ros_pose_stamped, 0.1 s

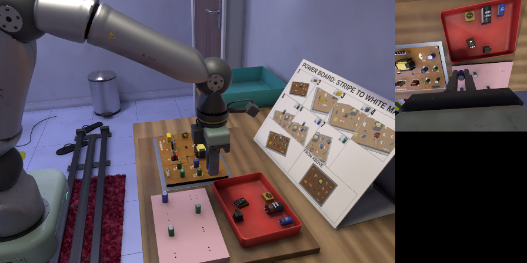R 535 -100 117, 0 0 -100, 1 -100 0, 15. Base. Camera 381 -693 561, 17 85 -49, 98 -21 -1
pose: {position: {x: 0.5352, y: -0.1000, z: 0.1170}, orientation: {x: 1.000, y: 0.004, z: 0.000, w: 0.002}}
gripper: {position: 0.0152}
base: {forward: 0.0000, left: 0.0000, turn_left: 0.000}

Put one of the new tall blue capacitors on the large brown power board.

pose: {position: {x: 0.5485, y: -0.0518, z: 0.1171}, orientation: {x: 1.000, y: 0.005, z: 0.000, w: 0.001}}
gripper: {position: 0.0132}
base: {forward: 0.0000, left: 0.0001, turn_left: 0.000}
